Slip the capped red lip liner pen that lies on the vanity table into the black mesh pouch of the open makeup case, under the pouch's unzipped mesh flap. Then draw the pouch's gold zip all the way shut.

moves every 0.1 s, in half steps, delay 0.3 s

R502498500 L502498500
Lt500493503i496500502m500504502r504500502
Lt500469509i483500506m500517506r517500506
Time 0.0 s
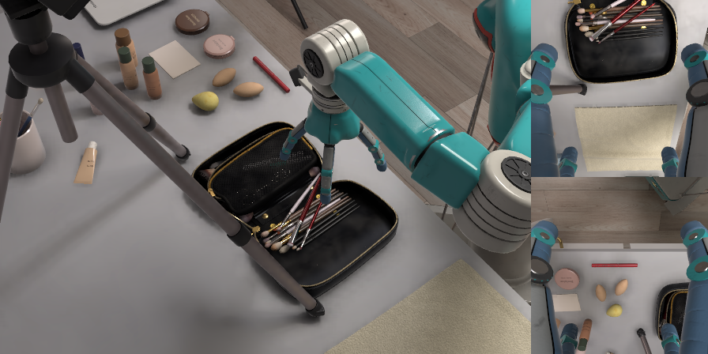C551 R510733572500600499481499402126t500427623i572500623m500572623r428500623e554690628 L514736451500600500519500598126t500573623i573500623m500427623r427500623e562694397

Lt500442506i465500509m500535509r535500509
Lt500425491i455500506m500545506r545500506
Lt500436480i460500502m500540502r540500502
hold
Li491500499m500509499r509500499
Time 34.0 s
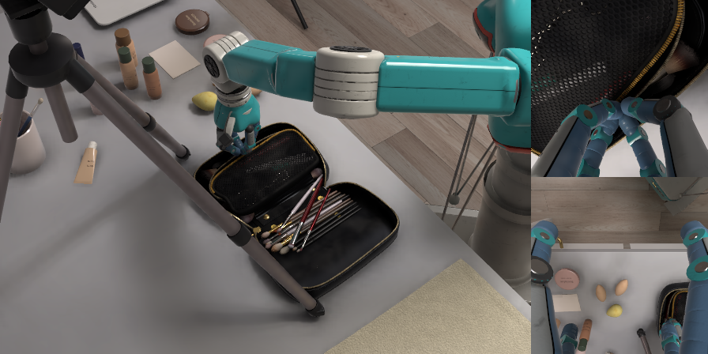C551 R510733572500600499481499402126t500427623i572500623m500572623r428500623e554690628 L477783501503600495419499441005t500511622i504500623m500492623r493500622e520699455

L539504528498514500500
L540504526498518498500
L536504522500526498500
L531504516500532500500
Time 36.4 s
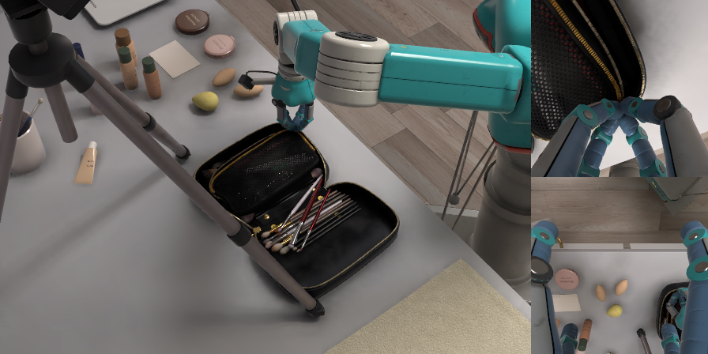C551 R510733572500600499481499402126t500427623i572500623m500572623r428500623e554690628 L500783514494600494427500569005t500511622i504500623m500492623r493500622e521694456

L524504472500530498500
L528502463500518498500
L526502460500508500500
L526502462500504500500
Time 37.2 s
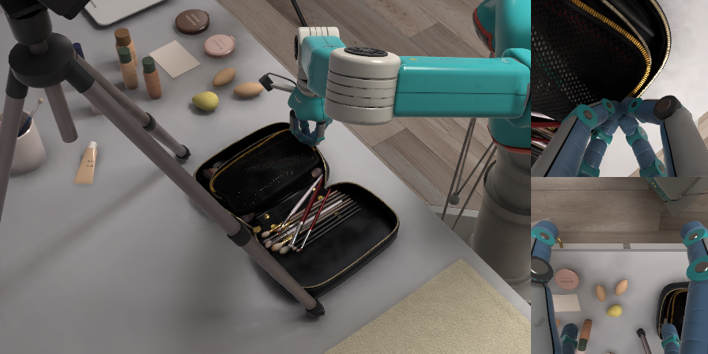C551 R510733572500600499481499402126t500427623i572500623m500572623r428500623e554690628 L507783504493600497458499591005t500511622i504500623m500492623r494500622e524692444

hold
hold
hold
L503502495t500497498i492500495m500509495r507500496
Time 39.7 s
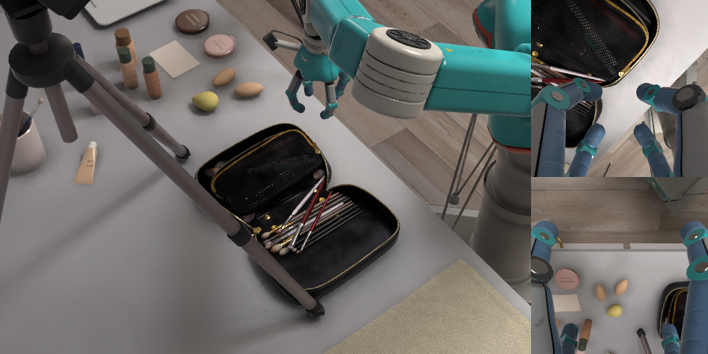C551 R510733572500600499481499402126t500427623i572500623m500572623r428500623e554690628 L510755500494600496458501591045t500529623i529500623m500471623r471500623e533678436

hold
hold
hold
hold
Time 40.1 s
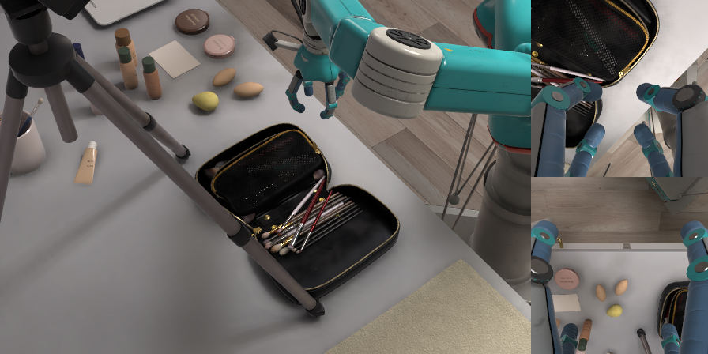C551 R510733572500600499481499402126t500427623i572500623m500572623r428500623e554690628 L510755500494600496458501591045t500529623i529500623m500471623r471500623e533678436

done
